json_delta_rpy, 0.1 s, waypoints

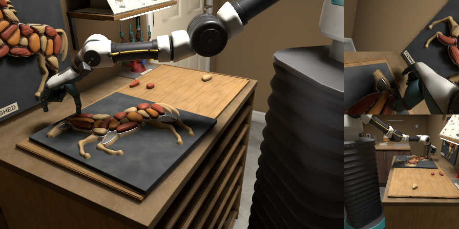R 705 -323 72, 14 -1 -99, 99 -10 14, 56, tips 15 -4 124, 15 92 125, 6 44 74, -10 41 66, -21 39 59. Base. Camera 526 513 471, -17 -86 -47, -98 20 -1

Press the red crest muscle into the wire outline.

{"arm": {"position": {"x": -11.0, "y": 2.5, "z": 4.2}, "rotation": {"roll": 0.0, "pitch": -0.1, "yaw": 0.0}, "grip": 0.52, "thumb": {"thumb_x": -0.2, "thumb_y": 7.4, "thumb_z": 1.3}, "index": {"index_x": 0.0, "index_y": 0.2, "index_z": 0.0}, "middle": {"middle_x": 0.0, "middle_y": 0.0, "middle_z": 0.1}, "ring": {"ring_x": 0.0, "ring_y": 0.1, "ring_z": 0.0}, "little": {"little_x": 0.2, "little_y": -0.1, "little_z": 0.0}}, "base": {"forward": 0.3, "left": 0.2, "turn_left": 0.0}}
